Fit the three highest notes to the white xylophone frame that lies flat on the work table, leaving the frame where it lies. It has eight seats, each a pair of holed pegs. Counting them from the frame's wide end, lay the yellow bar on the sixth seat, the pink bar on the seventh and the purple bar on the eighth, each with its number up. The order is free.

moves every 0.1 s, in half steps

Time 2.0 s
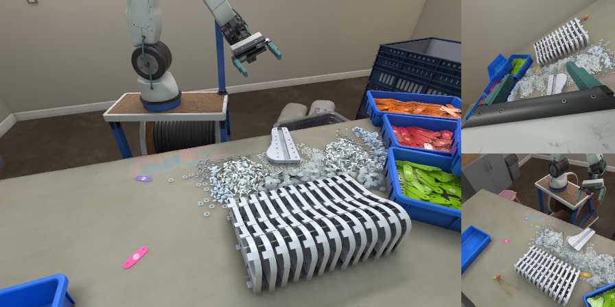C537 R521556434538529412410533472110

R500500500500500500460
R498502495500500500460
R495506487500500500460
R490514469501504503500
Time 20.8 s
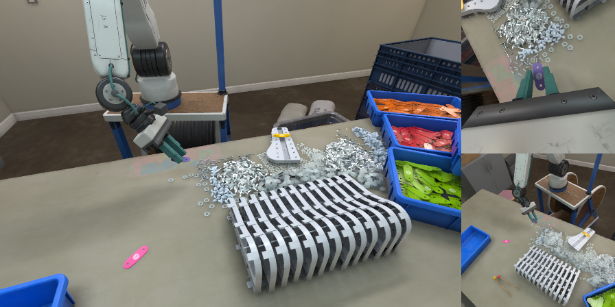C537 R463602379560580494490500401021

R600500536500498500500
R597500543500498500500
R594498549501496498500
R591498556
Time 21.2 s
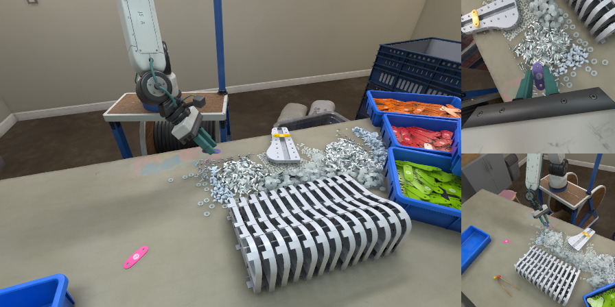C537 R482602387560580495492500400022

R588500561498498499500
R587500563498498499500
R585500564500496500500
R584498566
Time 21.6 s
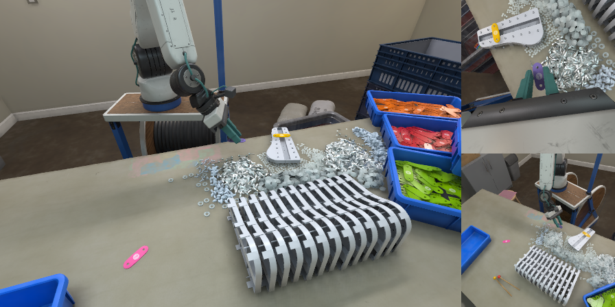C537 R503602403560580496494500400022

R583498568501496498500
R580500569
R580500571
R578500574500496500500
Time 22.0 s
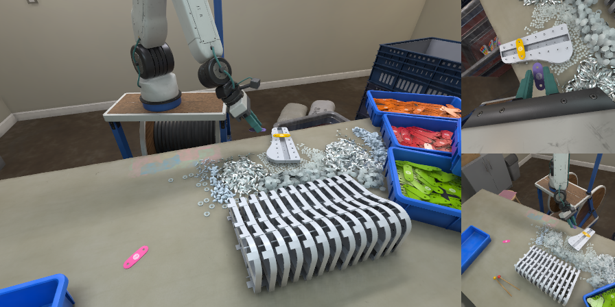C537 R521602418560580497495500400022

R578500574
R576506573501498498500
R573514570501496498500
R562526556
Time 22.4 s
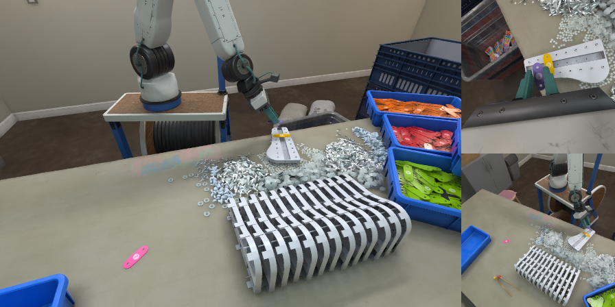C537 R538604434560580499498500400022

R548534540
R528532524
R514522509
R505512503
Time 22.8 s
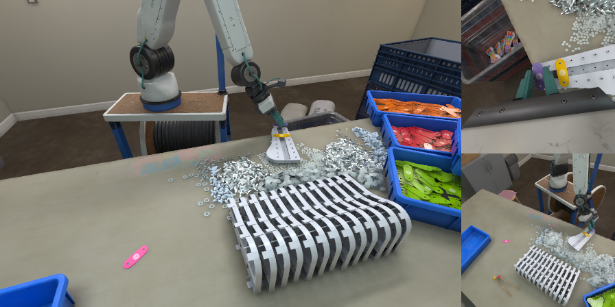C537 R543610439560580499498500400022

hold
hold
hold
R498504499
R498508499
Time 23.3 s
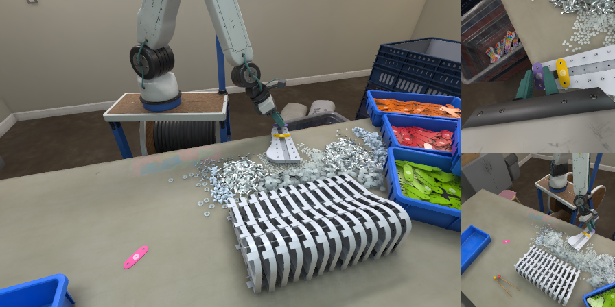C537 R543611439560580499498500400022

R500512500
R500514500
R500512500
R500506500
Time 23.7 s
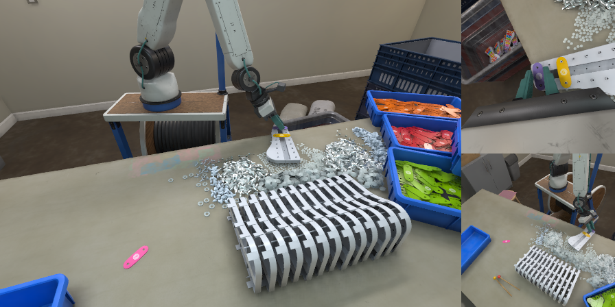C537 R543614439560580499498500400022

R499504502
hold
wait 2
R500500500500500500510
R500500500500500500505
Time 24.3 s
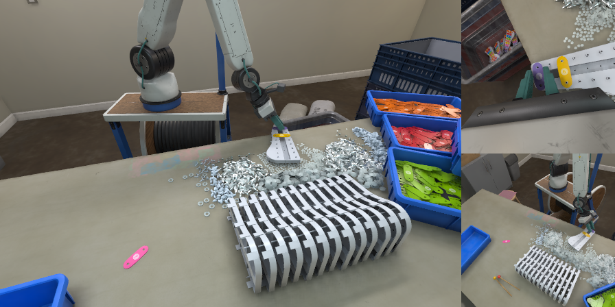C537 R543615439560580499498500400022

hold
hold
hold
hold
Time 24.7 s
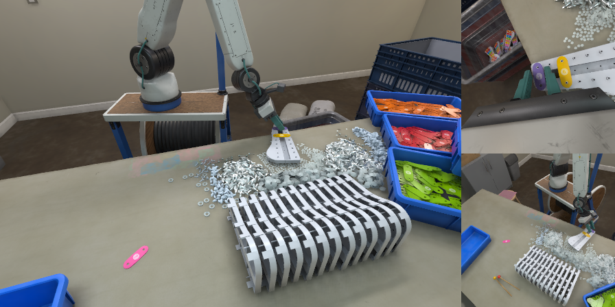C537 R543615439560580499498500400027

hold
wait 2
R500490500
R497478496
R484464482500502500500
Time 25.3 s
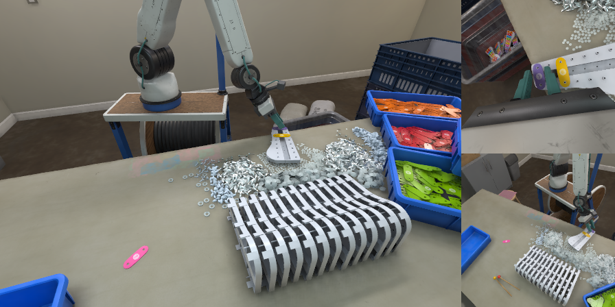C537 R543611438560580499498500400027

R470458464
R455466441499506502500
R441480424500510504500
R434490416500512504500
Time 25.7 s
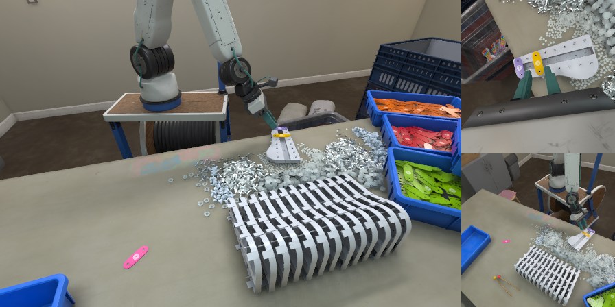C537 R532605424559581496493500400027

R430494414501512503540
R432498415501514503540
R432500415500514504540
R432500415500512504540
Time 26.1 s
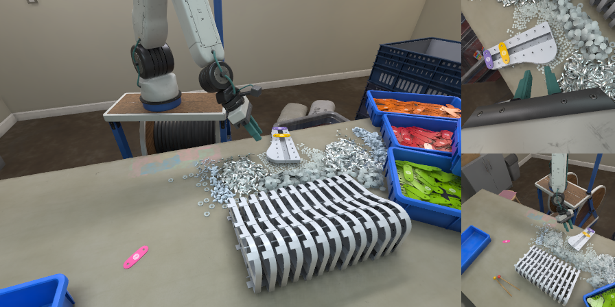C537 R516605405556582491483501401040

R433500413500512504540
R433500413500514504519
R432500415500514504500
R432500415498514504500
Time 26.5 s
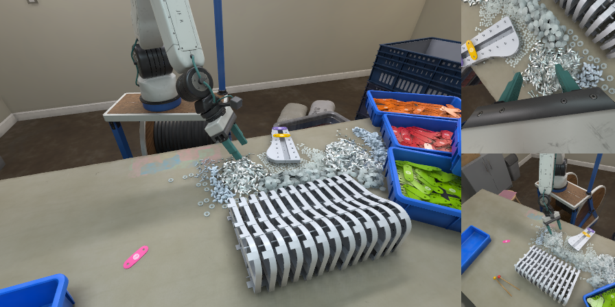C537 R501605386553584486473501404067

R432502415500514504500
R433500413501514503500
R433500413501512503500
R432500415500512504500
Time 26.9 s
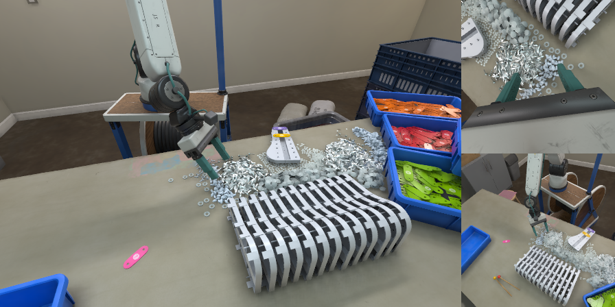C537 R486605367550585482464501407075

R434500416500514504500
R434500416500514504500
R432500415501512503500
R432500415501512503500
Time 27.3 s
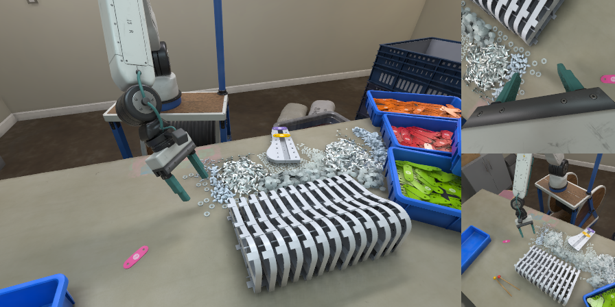C537 R473605350546586478456501410075

R432500415500514504500
R432502415500514504500
R432506415501512503500
R434510416501514503500
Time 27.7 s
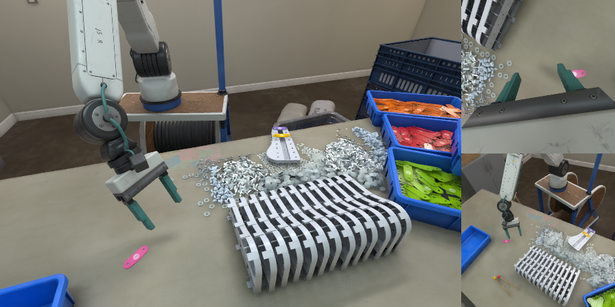C537 R456606329541587475447500415075

R435516421501514503500
R446526432501510503500
R460534448
R477530469499502502500
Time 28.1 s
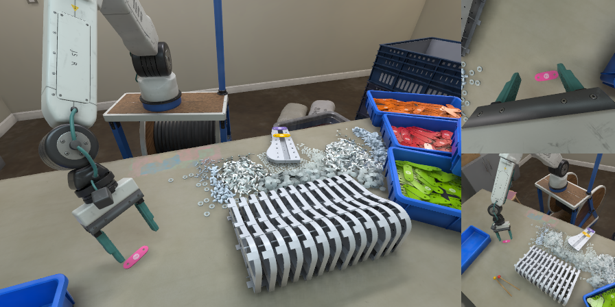C537 R446612315538588473442501419075

R487524485
hold
R500504500
hold
